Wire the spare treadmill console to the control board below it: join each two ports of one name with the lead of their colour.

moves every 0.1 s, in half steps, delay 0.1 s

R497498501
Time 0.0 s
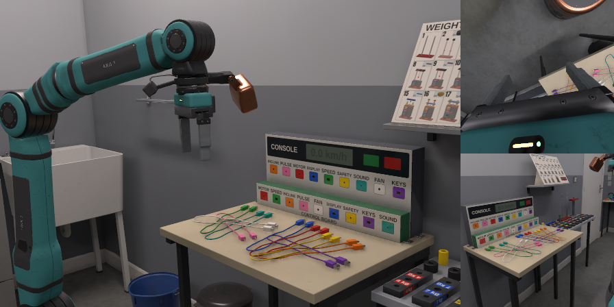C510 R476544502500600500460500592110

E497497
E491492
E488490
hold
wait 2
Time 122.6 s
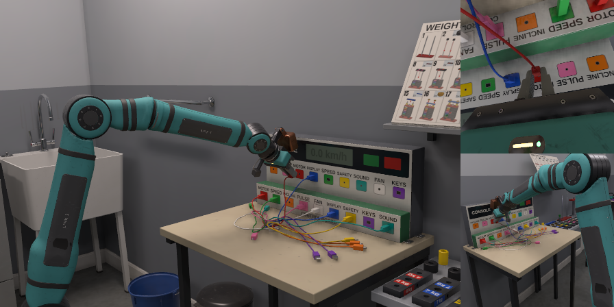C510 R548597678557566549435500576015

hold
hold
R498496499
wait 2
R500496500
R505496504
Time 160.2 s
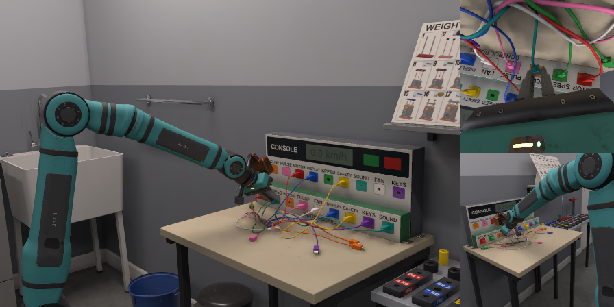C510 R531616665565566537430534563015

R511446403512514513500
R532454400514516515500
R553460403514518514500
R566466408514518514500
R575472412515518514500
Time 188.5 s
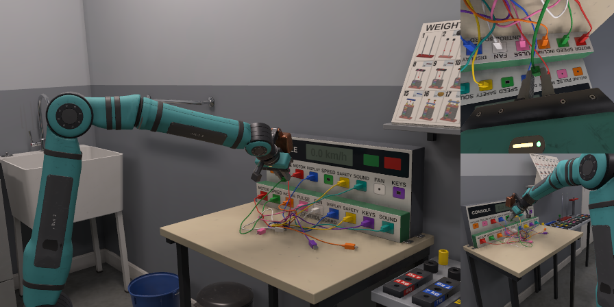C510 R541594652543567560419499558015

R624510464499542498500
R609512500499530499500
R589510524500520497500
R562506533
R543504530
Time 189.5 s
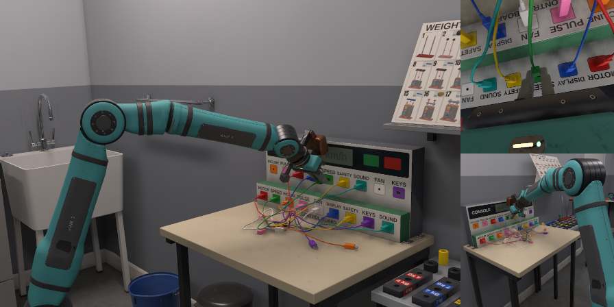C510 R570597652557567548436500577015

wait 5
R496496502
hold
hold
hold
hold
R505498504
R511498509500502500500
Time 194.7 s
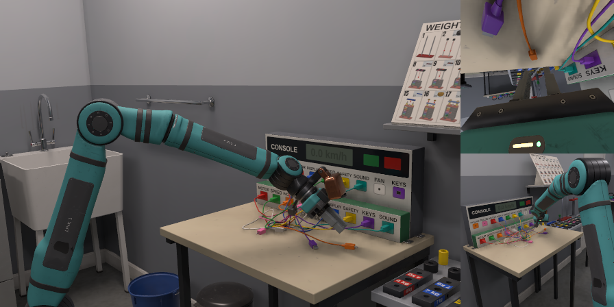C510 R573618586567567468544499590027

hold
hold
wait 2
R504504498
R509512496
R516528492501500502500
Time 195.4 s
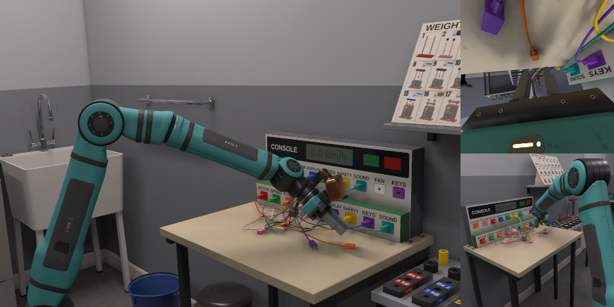C510 R574619585567567468544500590027

R520540490
R516542492
R511538495
R504526498
R499514498500500500492
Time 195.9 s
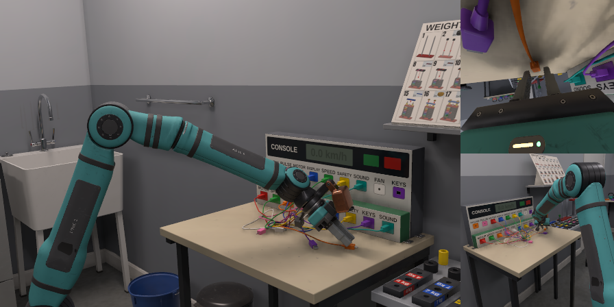C510 R578627583566568468544500590027

R496506500
R496500502499500498500
R496498502
hold
hold
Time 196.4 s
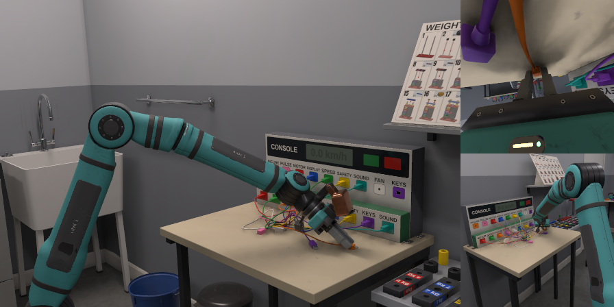C510 R577629583567567468544500590019

R498496501500500500481
hold
hold
hold
R498494501
R498482501
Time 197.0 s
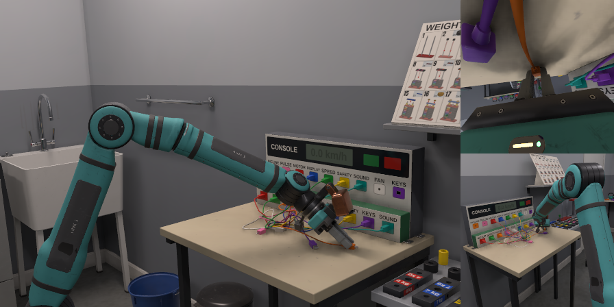C510 R577629583567567468544500590015

R498468501
R496456502
R496452502
R496464502
R498478501
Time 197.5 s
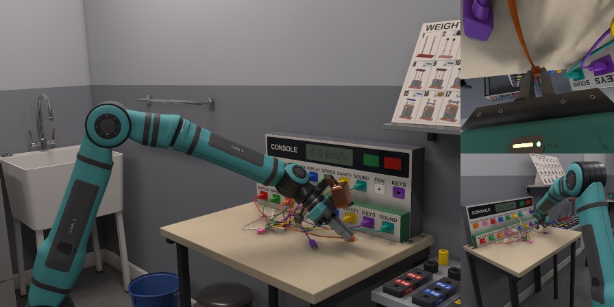C510 R577622583567567468544500590015

hold
hold
hold
R488492497
R477488494
R454476487
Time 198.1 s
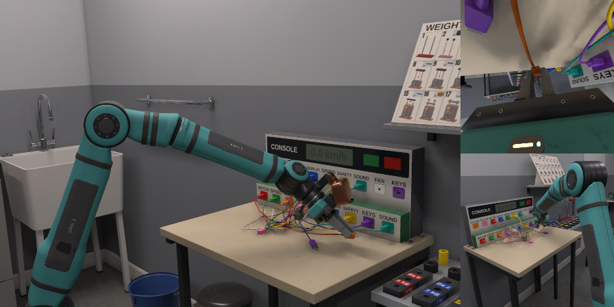C510 R577621583567567468544500590015

R430464481500498500500
R407452474500494500500
R390444471500490500500
R382442470500488500500
R376440473501484502500
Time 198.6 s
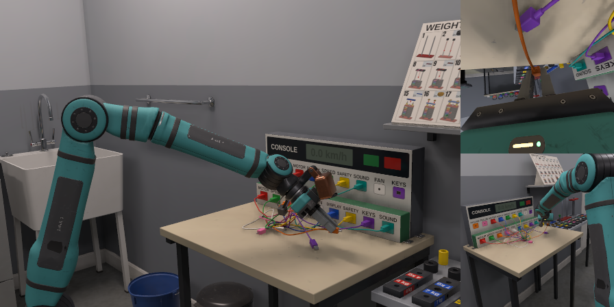C510 R563614579568567470541500591015

R377436481501480502500
R377434494500476504500
R378432509500474504500
R379432523502472506500
R382430538502472506500
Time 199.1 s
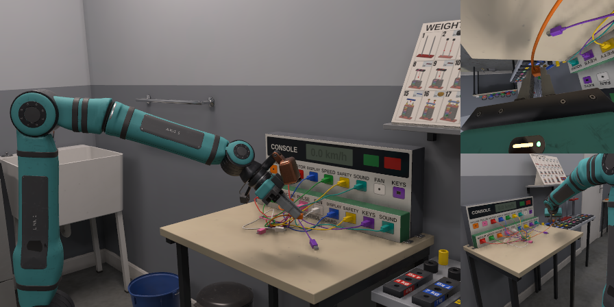C510 R537601576571568480527500596015

R387428552501472506500
R395430568501472506500
R401432580501472506500
R410436595501472506500
R418442605500472504500
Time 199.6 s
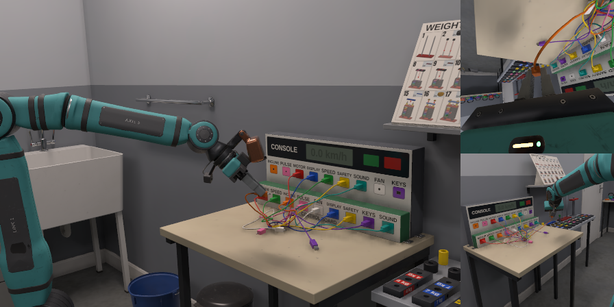C510 R514587587570571494508500600015

R428454617502470502500
R440464626502470502500
R454476634502470500500
R467488642502472500500
R481502645502472498500
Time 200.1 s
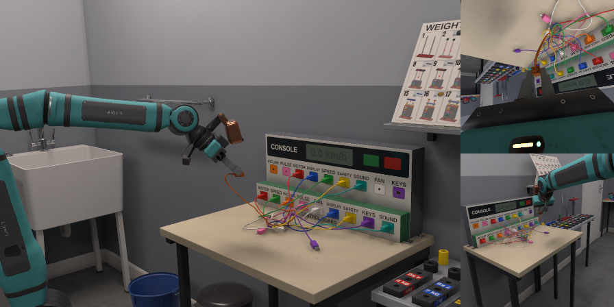C510 R499578611569572509487500599015

R491512647502472498500
R502522646503470497500
R508526645503470495500
R511530643502470494500
R513532644502472494500
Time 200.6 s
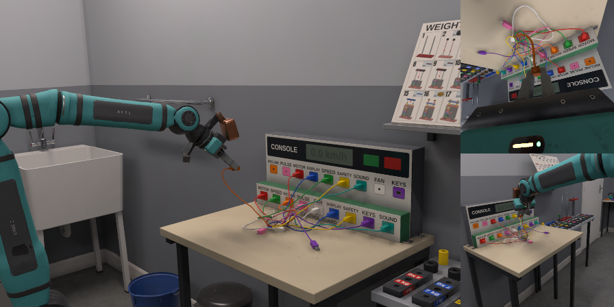C510 R498580641567570523467500594015

R518532645504472495500
R522532641504472495500
R532536638504472496500
R538538635504474497500
R553542625504478498500
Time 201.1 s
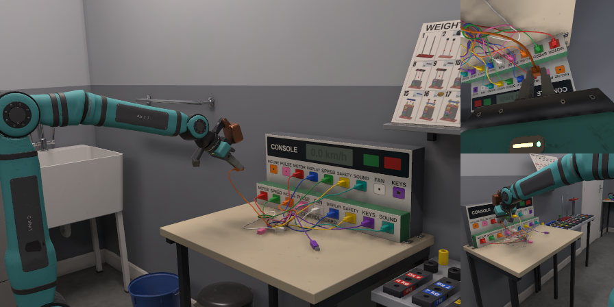C510 R502587670563568538449500586015

R566542615503480499500
R577536600501486498500
R579528586501490498500
R572516571501494498500
R565508559501496498500
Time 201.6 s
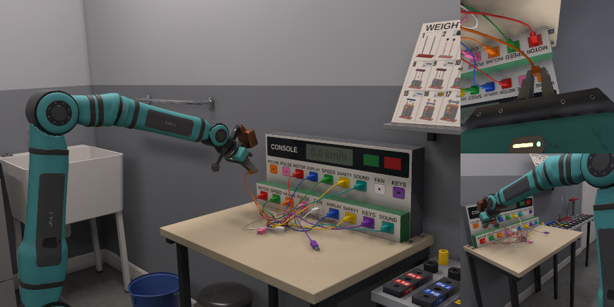C510 R515595694558567546438500578015

R553504546
R540502533
R526498522
R515496513
hold
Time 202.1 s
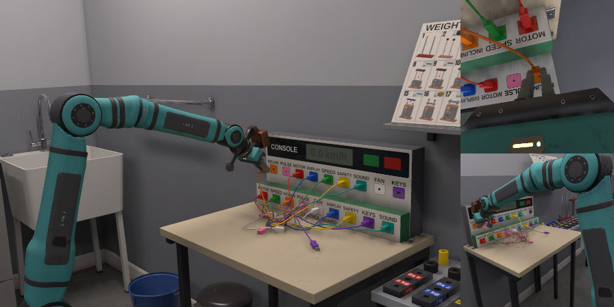C510 R526597704558567547436500577015

hold
hold
R498498499
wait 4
R500498497
hold
hold
R506496499
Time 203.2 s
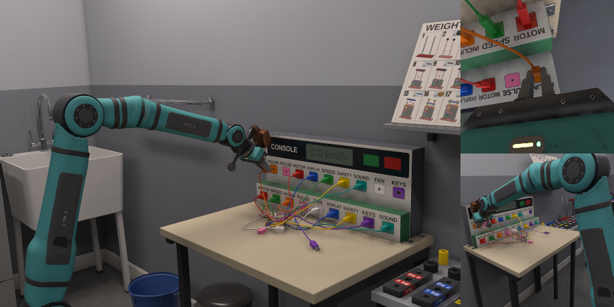C510 R527597705558566547436500577015

R512496505500498500500
R516496508
R515496510
R512496510501500498500
R512498510
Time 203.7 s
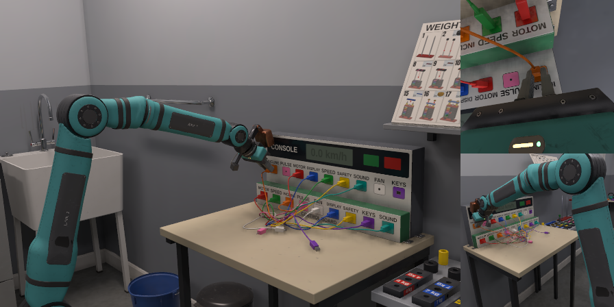C510 R530597706557567548436500577015

R517500514504500495500
R521502515
R518502513504500495500
hold
R504500501501500498500
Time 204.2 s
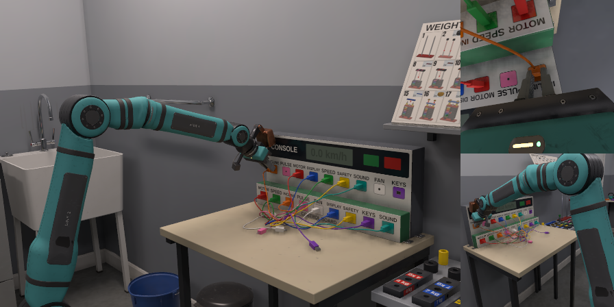C510 R531597708557566548436500576015

R498498496500500500500
R497498495
hold
hold
R498498496500500500512
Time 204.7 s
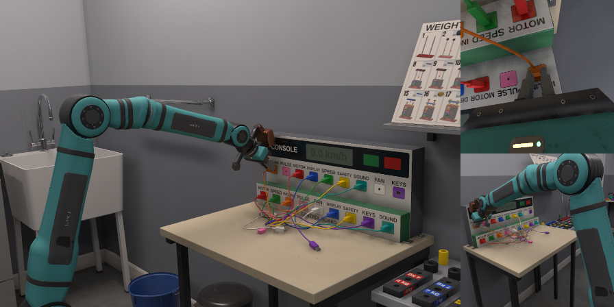C510 R531597708557566548435500576015

hold
hold
hold
R498494496
R492488494
R485480487
